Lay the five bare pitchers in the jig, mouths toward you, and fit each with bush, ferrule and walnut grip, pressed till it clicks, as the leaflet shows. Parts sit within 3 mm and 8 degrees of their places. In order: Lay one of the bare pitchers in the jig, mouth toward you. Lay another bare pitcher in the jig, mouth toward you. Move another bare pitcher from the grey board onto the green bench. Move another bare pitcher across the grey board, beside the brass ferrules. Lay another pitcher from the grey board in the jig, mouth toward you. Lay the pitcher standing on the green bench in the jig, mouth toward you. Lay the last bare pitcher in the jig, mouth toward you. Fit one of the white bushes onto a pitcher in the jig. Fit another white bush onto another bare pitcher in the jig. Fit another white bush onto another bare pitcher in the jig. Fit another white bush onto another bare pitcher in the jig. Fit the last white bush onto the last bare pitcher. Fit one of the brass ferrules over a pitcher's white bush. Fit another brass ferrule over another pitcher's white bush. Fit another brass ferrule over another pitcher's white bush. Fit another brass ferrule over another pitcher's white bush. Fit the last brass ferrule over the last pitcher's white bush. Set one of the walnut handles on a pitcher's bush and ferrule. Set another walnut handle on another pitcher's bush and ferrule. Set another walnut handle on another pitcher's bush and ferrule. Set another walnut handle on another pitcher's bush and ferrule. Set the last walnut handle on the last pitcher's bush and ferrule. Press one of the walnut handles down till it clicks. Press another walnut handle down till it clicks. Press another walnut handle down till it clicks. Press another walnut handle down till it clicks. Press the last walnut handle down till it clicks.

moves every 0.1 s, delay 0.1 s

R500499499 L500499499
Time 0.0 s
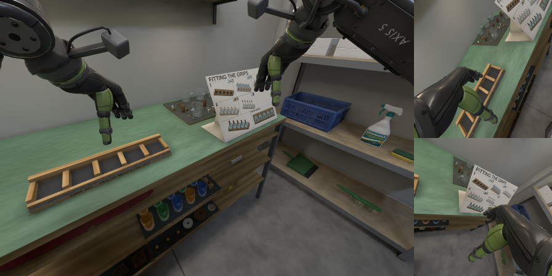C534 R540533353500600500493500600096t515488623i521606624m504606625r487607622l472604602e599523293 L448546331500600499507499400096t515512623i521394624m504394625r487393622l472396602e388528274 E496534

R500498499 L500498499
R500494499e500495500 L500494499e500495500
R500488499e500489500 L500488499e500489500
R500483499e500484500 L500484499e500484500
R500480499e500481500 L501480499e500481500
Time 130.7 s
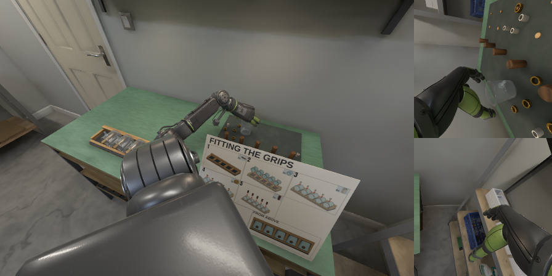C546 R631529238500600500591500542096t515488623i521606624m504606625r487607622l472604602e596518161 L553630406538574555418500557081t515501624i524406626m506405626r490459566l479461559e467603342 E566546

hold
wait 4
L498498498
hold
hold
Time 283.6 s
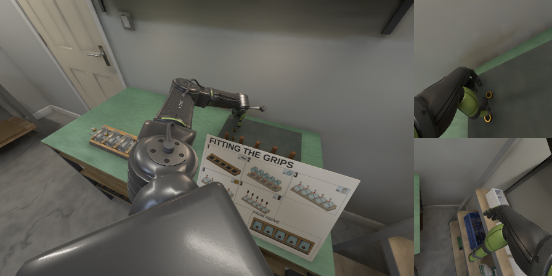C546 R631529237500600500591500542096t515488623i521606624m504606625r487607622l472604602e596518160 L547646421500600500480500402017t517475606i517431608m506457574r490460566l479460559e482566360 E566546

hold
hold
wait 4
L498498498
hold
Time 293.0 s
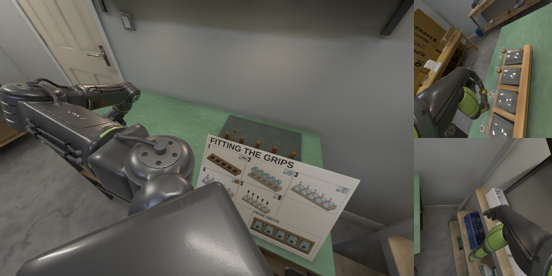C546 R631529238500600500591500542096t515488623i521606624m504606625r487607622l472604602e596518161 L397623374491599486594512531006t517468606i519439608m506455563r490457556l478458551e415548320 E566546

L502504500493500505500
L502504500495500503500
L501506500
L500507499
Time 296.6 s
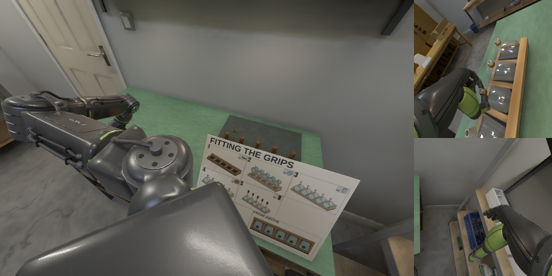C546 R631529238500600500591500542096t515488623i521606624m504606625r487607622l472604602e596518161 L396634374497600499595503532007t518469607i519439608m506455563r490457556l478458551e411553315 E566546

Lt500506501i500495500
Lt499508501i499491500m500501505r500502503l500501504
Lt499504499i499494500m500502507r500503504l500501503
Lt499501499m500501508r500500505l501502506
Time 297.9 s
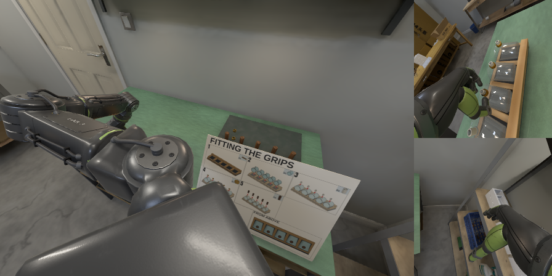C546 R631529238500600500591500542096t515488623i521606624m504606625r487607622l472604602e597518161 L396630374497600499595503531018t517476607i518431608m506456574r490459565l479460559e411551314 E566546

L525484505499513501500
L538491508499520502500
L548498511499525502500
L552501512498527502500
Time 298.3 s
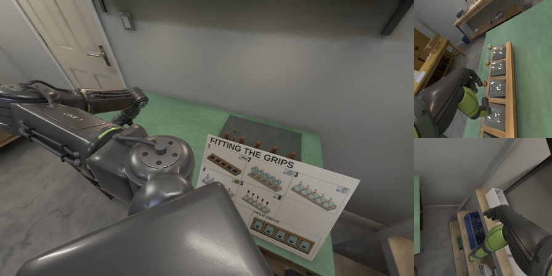C546 R631529238500600500591500542096t515488623i521606624m504606625r487607622l472604602e597518161 L411626377495600499600506503018t517476607i518431608m506456574r490460566l478461560e412546316 E566546

L552501511498528502500e508499515
L552500511498528502500e508501515
L551500511498528502500
L551500510499528502500
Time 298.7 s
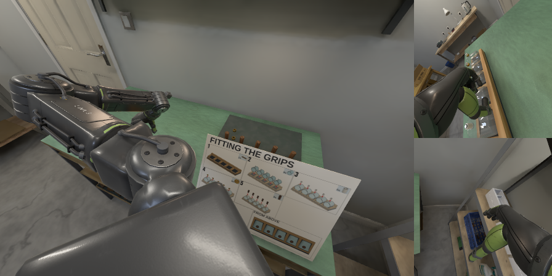C546 R631529238500600500591500542096t515488623i521606624m504606625r487607622l472604602e596518161 L434627383490600498592508461018t517476607i518431608m506456574r490460566l478461560e417545324 E566546

L552501510499528502500
L552500509498527502500
L552500509498527502500
L551501509499527502500e515506519
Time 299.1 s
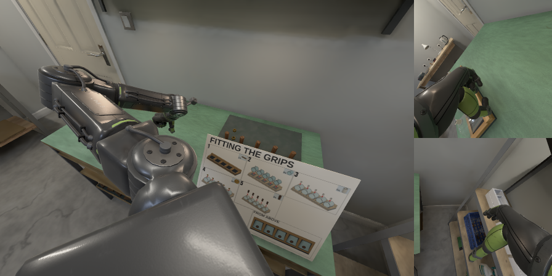C546 R631529238500600500591500542096t515488623i521606624m504606625r487607622l472604602e596518161 L457627388486599500567509426018t517476607i518431608m506456574r490460566l478461560e423545333 E566546

L551501509499528502500
L551500508498528502500
L551500507498528502500
L551500507499528502500
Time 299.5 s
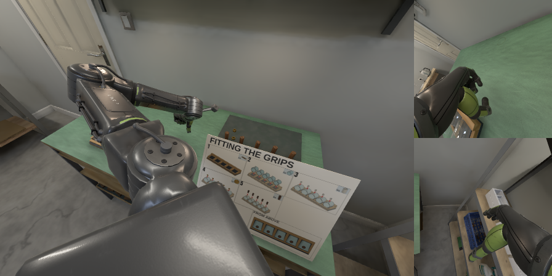C546 R631529238500600500591500542096t515488623i521606624m504606625r487607622l472604602e596518161 L479628392483599503529508405018t517476607i518431608m506456574r490460566l478461560e431548341 E566546

L551500506499527502500
L552500505499527502500
L552500503498528502500
L551500502498528501500
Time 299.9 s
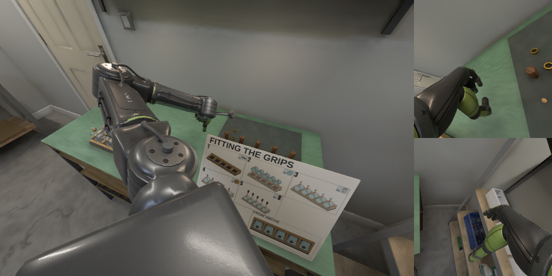C546 R631529238500600499591500542096t515488623i521606624m504606625r487607622l472604602e596518161 L503629395482598508487505401018t517476607i518431608m506456574r490460566l478461560e440550349 E566546

L550500501499527501500
L549500500499526502500
L547501499498525502500
L540508498499522501500
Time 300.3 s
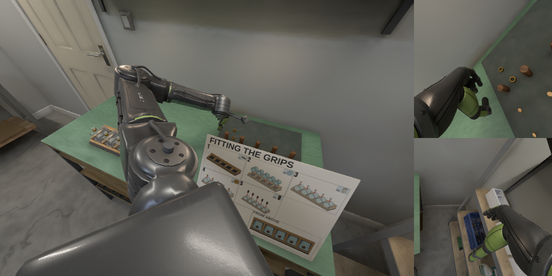C546 R631529238500600500591500542096t515488623i521606624m504606625r487607622l472604602e596518161 L524631396483598512449501414018t517476607i518431608m506456574r490460566l478461560e450554354 E566546

L532517498500517500500
L519527499500511500500
R499499498 L508530499500505500500
L502523499500502500500
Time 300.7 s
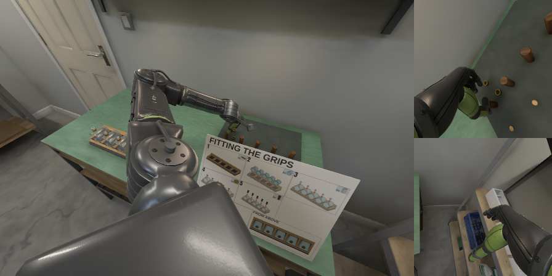C546 R631529238500600500591500542096t515488623i521606624m504606625r487607622l472604602e596518161 L534642396484598514434500425018t517476607i518431608m506456574r490460566l478461560e459558357 E566546

L500515499
L499507499
L499502499
L500500499
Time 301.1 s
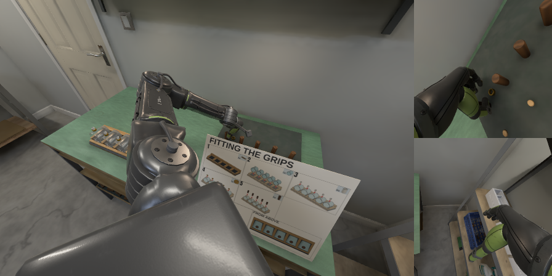C546 R631529237500600500591500542096t515488623i521606624m504606625r487607622l472604602e596518161 L534646396484598514433500425018t517476607i518431608m506456574r490460566l478461560e461560358 E566546

hold
hold
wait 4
L498498498
hold
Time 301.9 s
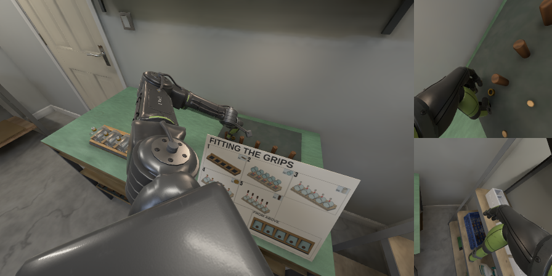C546 R631529237500600500591500542096t515488623i521606624m504606625r487607622l472604602e596518161 L534646396484598514434500425018t517476607i518431608m506456574r490460566l478461560e461560358 E566546

hold
hold
L501505499
L502511498
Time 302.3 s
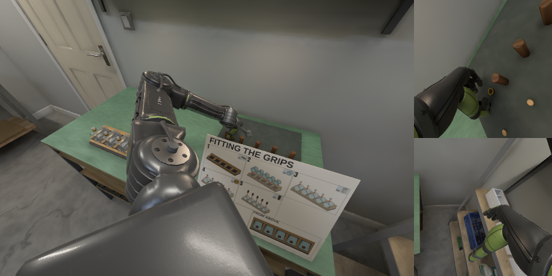C546 R631529238500600500591500542096t515488623i521606624m504606625r487607622l472604602e596518161 L534647396484598514434500425018t517476607i518431608m506456574r490460566l478461560e461560358 E566546

L502512498
L501510499
L500509499e507501502
L499507499
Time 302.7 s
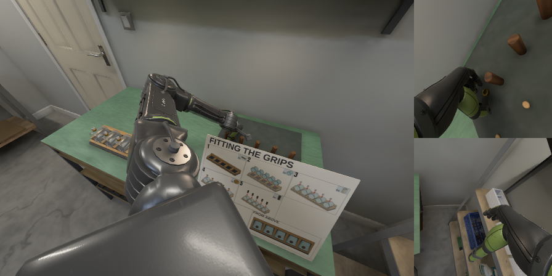C546 R631529238500600499591500542096t515488623i521606624m504606625r487607622l472604602e596518161 L535653395484598514434500425018t517476607i518431608m506456574r490460566l478461560e464562359 E566546

L500502499
hold
Lt500499499i499501500
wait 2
L500499498
L500498497t500496500i500505500
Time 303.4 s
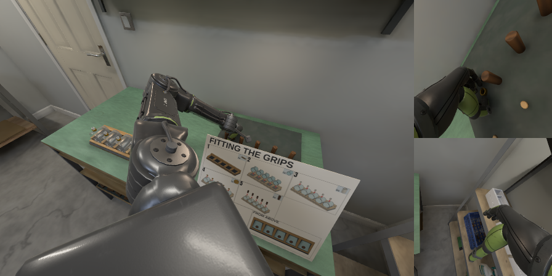C546 R631529238500600500591500542096t515488623i521606624m504606625r487607622l472604602e596518161 L535654395484598514434500425017t517475606i517431608m506456574r490460566l478461560e465562359 E566546

hold
Lt500496500i500505500
Li500505500
Lt500498500i501505500
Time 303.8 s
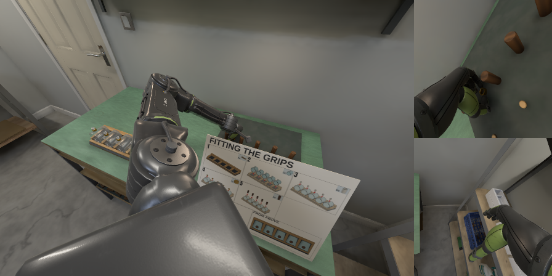C546 R631529238500600500591500542096t515488623i521606624m504606625r487607622l472604602e596518161 L535654395484598514434500425010t517471606i518436608m506456574r490460566l478461560e465562359 E566546

Lt500498500i500505500
Li500501500
Lt500500499i500502499m500500499l501500499
Lt501497498i501504497m500500497r500500497l501500497
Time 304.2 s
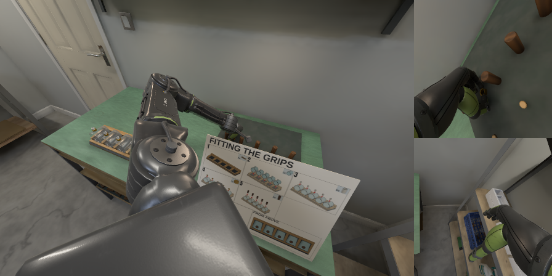C546 R631529238500600500591500542096t515488623i521606624m504606625r487607622l472604602e596518161 L535654395484598514434500425007t517470606i518439608m506456574r490460566l478461560e465562359 E566546

Lt501496498i501505497
Lt501495499i501506498m500500497r500500497l501500497
Lm500500497r500500497l501500497
Lt500496498m500500497
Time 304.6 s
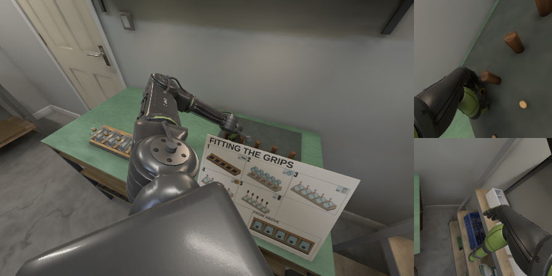C546 R631529238500600500591500542096t515488623i521606624m504606625r487607622l472604602e596518161 L535654395484598514434500425006t518469606i518440608m507456571r490460562l479461557e465562359 E566546

Lm500500497r500500497l500500498
Lm500500497r500499497l500500498
L500497499
L500489499m500500497r500499498l500499498
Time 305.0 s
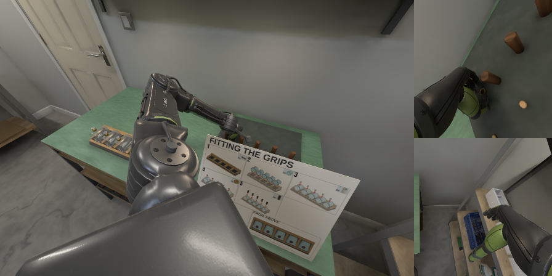C546 R631529238500600500591500542096t515488623i521606624m504606625r487607622l472604602e596518161 L535654395484598514434500425006t518468606i518439608m507456567r490460559l479461554e465562359 E566546

L499477499
L499464499
L499453498i501506497m500499498r500499499l500499499
L495446499500498500500
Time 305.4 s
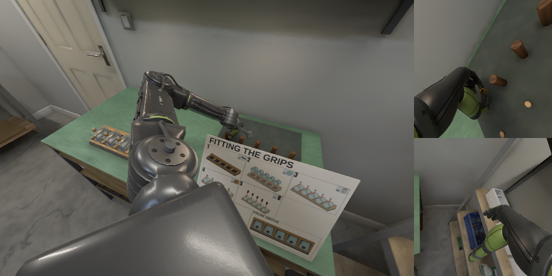C546 R631529237500600499591500542096t515488623i521606624m504606625r487607622l472604602e596518161 L535642395484598514434500425006t518468606i518439608m507456564r490459557l479460552e458558357 E566546

L488445500499495500500
L473456501498487501500r499499499l500499499
L458472503498480501500
L448486503497476501500
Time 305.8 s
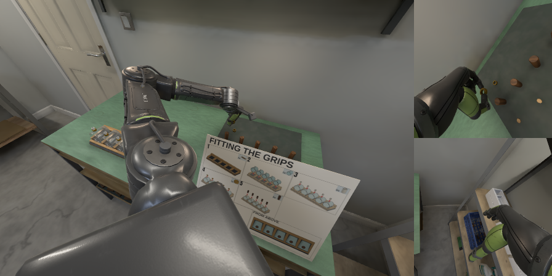C546 R631529237500600500591500542096t515488623i521606624m504606625r487607622l472604602e596518161 L527622396482598510445499417006t518468606i518439608m507455563r490458556l478459551e447553353 E566546

L444495503497474501500e474495486
L444498500498473501500e476496485
L445498498499473501500e476497484
L445498496499473501500
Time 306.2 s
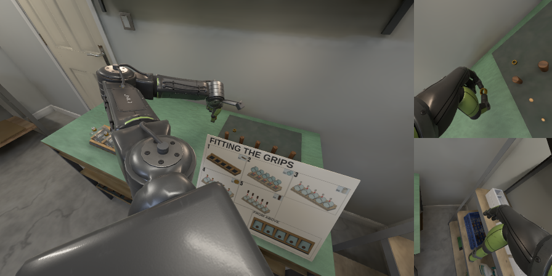C546 R631529238500600499591500542096t515488623i521606624m504606625r487607622l472604602e596518161 L503619396480598499481496402006t518468606i518439608m507455563r490458556l478458551e436551346 E566546

L445498494499473501500
L445499491499473501500
L445498489499473501500
L445498487500473501500
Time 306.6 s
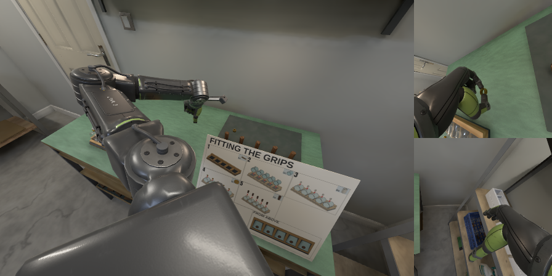C546 R631529238500600500591500542096t515488623i521606624m504606625r487607622l472604602e596518161 L479619393481598490523495403006t518468606i518439608m507455563r490458556l478458551e427548337 E566546

L447498485500474501500e482497479
L447498483500474501500e482498477
L447498480500473501500e483496476
L447498478500473502500e483497475
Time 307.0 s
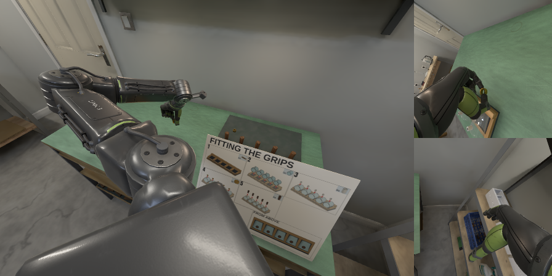C546 R631529238500600500591500542096t515488623i521606624m504606625r487607622l472604602e596518161 L455618386486598484560495420006t518468606i518439608m507455563r490458556l478458551e418545327 E566546

L448498477501474501500
L449498475501474501500
L452498474500475502500
L457498476500478502500e489499476
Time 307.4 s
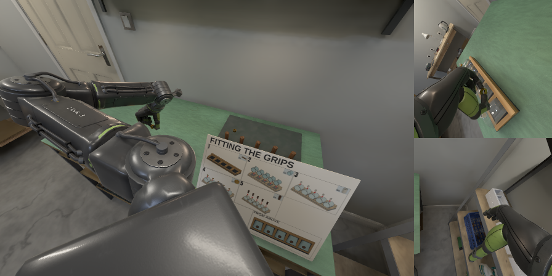C546 R631529238500600500591500542096t515488623i521606624m504606625r487607622l472604602e596518161 L433618375492598481586497450006t518468606i518439608m507455563r490458556l478458551e412544315 E566546

L463498479500481502500t499497498r500499500
L471499482501485501500
L477500486501488501500e497494489
L487503491500493501500e501491498
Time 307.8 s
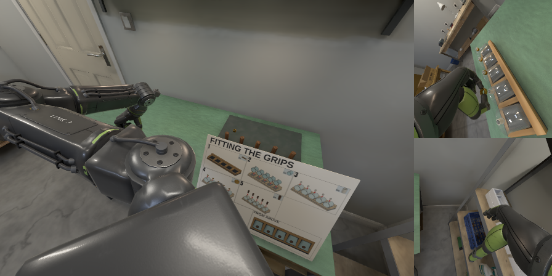C546 R631529238500600500591500542096t515488623i521606624m504606625r487607622l472604602e596518161 L417618367496598480597499475006t518468606i518439608m507455563r490457556l478458551e409543307 E566546

L495506496500497501500e502494503
L499505498e502498504
L500502499500499500500
L500500499
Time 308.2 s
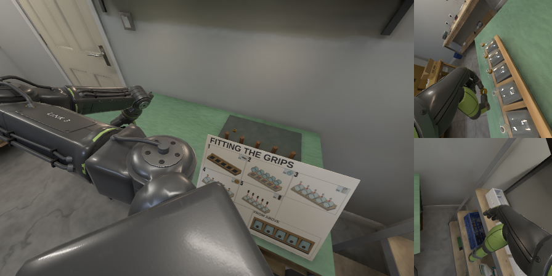C546 R631529238500600500591500542096t515488623i521606624m504606625r487607622l472604602e596518161 L415621365496598480598500480006t518468606i518439608m507455563r490457556l478458551e410542308 E566546

hold
hold
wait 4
L502499500
hold
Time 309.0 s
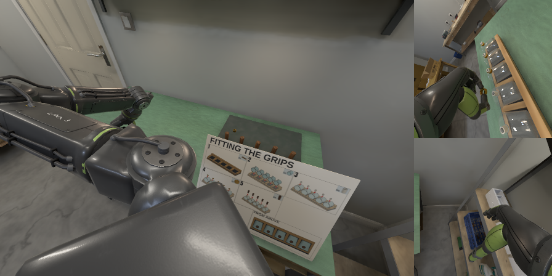C546 R631529238500600500591500542096t515488623i521606624m504606625r487607622l472604602e596518161 L415621365496598480598500480006t518468606i518439608m507455563r490457556l478458551e410542308 E566546

hold
L501499499
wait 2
L501500499498500503500
L501502500496500506500
